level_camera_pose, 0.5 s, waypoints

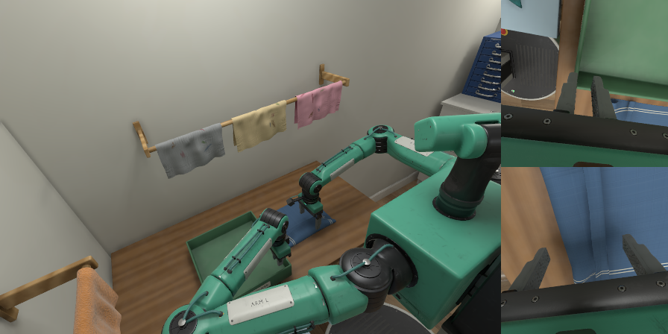R 152 879 751, -1 100 1, -47 -1 88, 97. L -7 816 521, 0 100 2, -46 -2 89, 19. Base. Camera 1730, -8 60 80, 99 13 0
R538720438499600501453499588097 L498704380500600502454498589019 B500500500

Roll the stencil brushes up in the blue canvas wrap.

R536729436499600500454499589097
